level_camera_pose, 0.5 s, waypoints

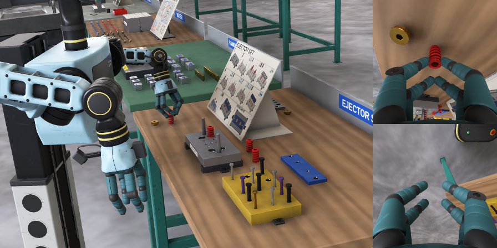R -149 500 959, 14 99 -1, 11 0 99, 22, tips 19 -19 131, 19 19 131, -19 19 131, -19 -20 131. L -108 655 1958, 19 94 -28, 83 0 56, 15, tips 19 16 130, 19 -16 131, -19 -7 127, -19 7 127. Base. Camera 1521, -3 34 94, 100 8 0
R463625490514599499511500599022t500500500i500500500m500500500r500500500 L473664739519594472583500556015t500500500i500500500m500500500r500500500 B500500500

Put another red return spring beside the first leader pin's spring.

L482642710505596471599500517001t500492497i500513495m500502499r500498499
